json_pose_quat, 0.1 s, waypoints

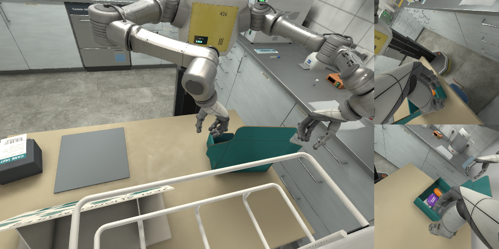R 646 -92 191, 5 -19 -98, -13 97 -19, 34, tips 15 26 134, 25 76 136, 7 75 135, -12 76 131. L 718 276 205, 33 -20 -92, 94 5 33, 34, tips 14 -26 134, 25 -76 136, 7 -76 135, -11 -77 131. Base. Camera 1089 -269 686, -68 16 -72, 11 99 12
{"right": {"position": [0.646, -0.092, 0.191], "rotation": [0.018, -0.065, 0.993, -0.095], "gripper": 0.034, "thumb": [0.015, 0.026, 0.134], "index": [0.025, 0.076, 0.136], "middle": [0.007, 0.075, 0.135], "ring": [-0.012, 0.076, 0.131]}, "left": {"position": [0.718, 0.276, 0.205], "rotation": [0.194, 0.688, 0.698, 0.046], "gripper": 0.034, "thumb": [0.014, -0.026, 0.134], "index": [0.025, -0.076, 0.136], "middle": [0.007, -0.076, 0.135], "ring": [-0.011, -0.077, 0.131]}, "base": [0.000, 0.000, 0.000]}

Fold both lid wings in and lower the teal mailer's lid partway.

{"right": {"position": [0.665, -0.112, 0.199], "rotation": [0.079, -0.310, 0.943, -0.089], "gripper": 0.033, "thumb": [0.014, 0.026, 0.134], "index": [0.025, 0.075, 0.136]}, "left": {"position": [0.718, 0.277, 0.207], "thumb": [0.014, -0.025, 0.134], "index": [0.025, -0.075, 0.136], "middle": [0.007, -0.075, 0.135]}, "base": [0.000, -0.001, 0.001]}
